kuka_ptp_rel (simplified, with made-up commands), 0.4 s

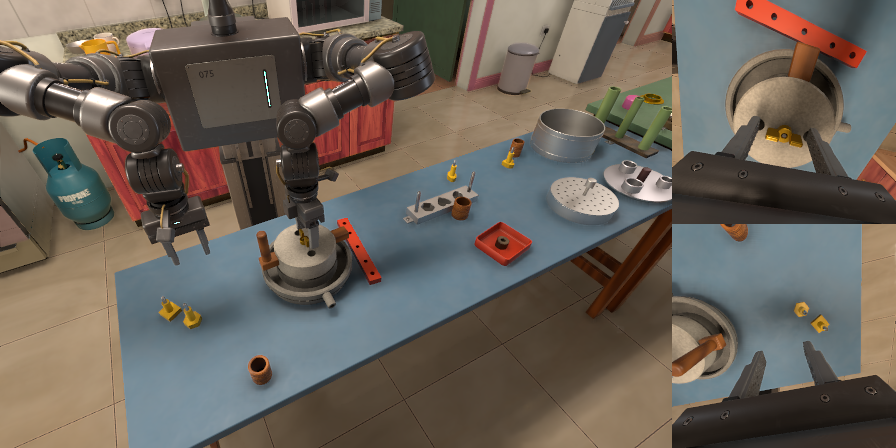R joints 116 20 -116 108 -66 18 -16, 504 -158 191, 0 0 -100, 20 -98 0, 53. L joints 106 14 -110 112 -69 9 111, 457 98 133, -1 0 -100, 97 23 -1, 65. Torso joints 763. Base. Camera 1101 12 762, -71 17 -68, 26 97 -2

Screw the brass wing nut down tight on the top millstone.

R: PTP_REL {A1 0.00, A2 -0.20, A3 0.03, A4 -0.11, A5 -0.04, A6 0.06, A7 0.08}
L: PTP_REL {A1 -0.49, A2 -1.10, A3 0.00, A4 -1.78, A5 0.05, A6 0.11, A7 -0.58}
